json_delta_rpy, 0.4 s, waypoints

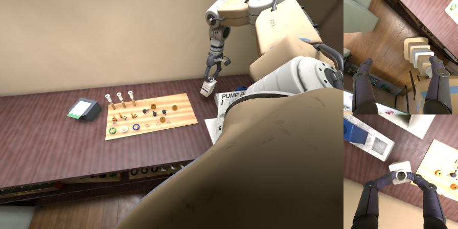R 297 -646 999, -11 -1 -99, 28 96 -4, 18, tips 0 -17 146, 0 18 146. L 355 311 1280, 0 0 -100, 0 -100 0, 126, tips 0 75 146, 0 -74 147. Base. Head -48 53. Camera 65 -57 1467, 40 -44 -80, -74 -67 0

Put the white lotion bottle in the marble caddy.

{"right": {"position": {"x": -67.3, "y": -60.5, "z": 0.0}, "rotation": {"roll": 3.2, "pitch": 7.0, "yaw": 39.8}, "grip": 0.03, "thumb": {"thumb_x": 0.0, "thumb_y": 14.8, "thumb_z": -6.4}, "index": {"index_x": 0.0, "index_y": -22.7, "index_z": -9.7}}, "left": {"position": {"x": -0.2, "y": -0.1, "z": 0.0}, "rotation": {"roll": 0.0, "pitch": -0.1, "yaw": 0.0}}}
